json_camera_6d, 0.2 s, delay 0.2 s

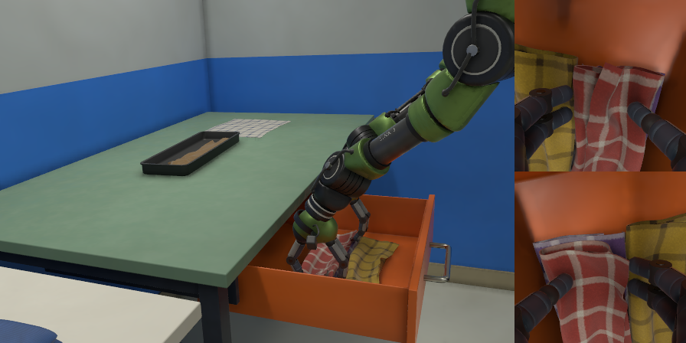R 219 153 1254, 12 96 26, 88 2 -47, 52, tips 0 -35 146, 12 34 146, -12 34 146. L 131 223 1038, 12 96 26, -95 3 31, 52, tips 0 35 146, 12 -34 147, -12 -34 147. Base. Camera 1204, -5 -96 -28
{"right": {"position": [0.219, 0.153, 1.254], "rotation": [0.452, -0.283, 0.846, 0.884, 0.019, -0.466], "gripper": 0.052, "thumb": [0.000, -0.035, 0.146], "index": [0.012, 0.034, 0.146], "middle": [-0.012, 0.034, 0.146]}, "left": {"position": [0.131, 0.223, 1.038], "rotation": [-0.290, 0.279, -0.915, -0.950, 0.033, 0.311], "gripper": 0.052, "thumb": [0.000, 0.035, 0.146], "index": [0.012, -0.034, 0.147], "middle": [-0.012, -0.034, 0.147]}, "base": [0.000, 0.000, 0.000]}

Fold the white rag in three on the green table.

{"right": {"position": [0.225, 0.149, 1.250], "rotation": [0.452, -0.284, 0.846, 0.884, 0.019, -0.467], "gripper": 0.053, "thumb": [0.000, -0.035, 0.145], "index": [0.012, 0.035, 0.147], "middle": [-0.012, 0.034, 0.146]}, "left": {"position": [0.140, 0.221, 1.033], "rotation": [-0.290, 0.279, -0.916, -0.950, 0.034, 0.311], "gripper": 0.053, "thumb": [0.000, 0.036, 0.146], "index": [0.012, -0.034, 0.146], "middle": [-0.012, -0.035, 0.146]}, "base": [0.000, 0.000, 0.000]}
